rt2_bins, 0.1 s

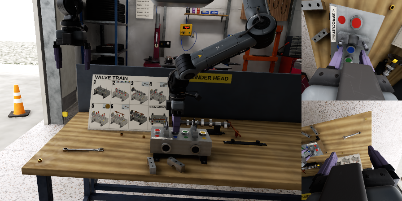R 294 -397 369, 0 0 -100, 0 -100 0, 94. L 205 0 115, 0 1 -100, -100 -1 0, 51. Base. Camera 1118 -81 495, -96 -3 -28, -5 100 4

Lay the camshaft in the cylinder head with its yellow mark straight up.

0 128 128 128 128 128 128 0 121 133 141 128 133 128 118 128 128 128
